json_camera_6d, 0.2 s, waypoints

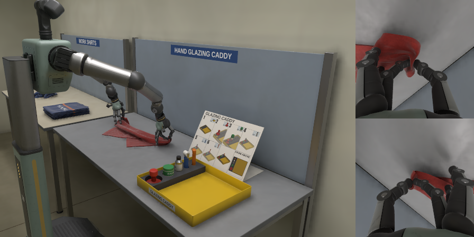R -65 124 1955, 26 81 52, -95 32 -2, 0, tips 0 -14 144, 23 78 145, 0 3 146, -23 78 145. L -435 -11 2381, 30 83 47, 32 -55 77, 1, tips 0 5 144, 23 -78 145, 0 -14 146, -23 -78 145. Base. Camera 772, 1 -95 -30
{"right": {"position": [-0.065, 0.124, 1.955], "rotation": [0.183, 0.489, -0.853, -0.948, 0.317, -0.021], "gripper": 0.000, "thumb": [0.000, -0.014, 0.144], "index": [0.023, 0.078, 0.145], "middle": [0.000, 0.003, 0.146], "ring": [-0.023, 0.078, 0.145]}, "left": {"position": [-0.435, -0.011, 2.381], "rotation": [-0.899, 0.078, 0.431, 0.323, -0.549, 0.771], "gripper": 0.001, "thumb": [0.000, 0.005, 0.144], "index": [0.023, -0.078, 0.145], "middle": [0.000, -0.014, 0.146], "ring": [-0.023, -0.078, 0.145]}, "base": [0.000, 0.000, 0.000]}

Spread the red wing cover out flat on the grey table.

{"right": {"position": [-0.063, 0.127, 1.958], "rotation": [0.183, 0.493, -0.850, -0.947, 0.321, -0.017], "gripper": 0.000, "thumb": [0.000, 0.011, 0.131], "index": [0.023, 0.078, 0.145], "middle": [0.000, -0.033, 0.118], "ring": [-0.023, 0.078, 0.145]}, "left": {"position": [-0.432, -0.009, 2.384], "rotation": [-0.895, 0.083, 0.439, 0.324, -0.556, 0.765], "gripper": 0.000, "thumb": [0.000, -0.020, 0.128], "index": [0.023, -0.078, 0.145], "middle": [0.000, 0.026, 0.122], "ring": [-0.023, -0.079, 0.145]}, "base": [0.000, 0.000, 0.000]}
